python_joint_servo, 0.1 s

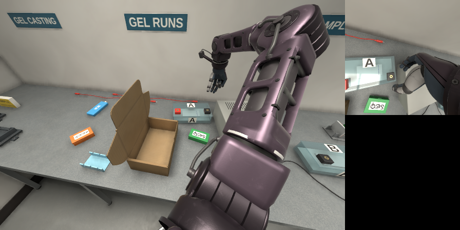R joints 7 126 -45 73 128 -69 60, 252 -617 188, 4 46 -89, -15 -87 -46, 46, tips 12 10 104, 20 69 105, 5 69 105, -8 33 56, -18 33 50. Torso joints 623. Base. Head -55 42. Camera 97 -72 501, 43 -61 -67, -82 -58 0
arm.servo_j([0.117, 2.200, -0.793, 1.275, 2.226, -1.210, 1.045])
arm.gripper.move(0.046)
arm.move_thumb(0.012, 0.010, 0.104)
arm.move_index(0.020, 0.069, 0.105)
arm.move_middle(0.005, 0.069, 0.105)
arm.move_ring(-0.008, 0.033, 0.056)
arm.move_little(-0.018, 0.033, 0.050)
torso.move(0.623)
base.move(0.000, 0.000, 0.000)
head.move(-0.956, 0.727)

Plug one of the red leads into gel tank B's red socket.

arm.servo_j([0.052, 2.161, -0.727, 1.282, 2.123, -1.088, 1.014])
arm.gripper.move(0.053)
arm.move_thumb(0.012, 0.007, 0.104)
arm.move_index(0.020, 0.072, 0.105)
arm.move_middle(0.005, 0.073, 0.105)
arm.move_ring(-0.008, 0.034, 0.055)
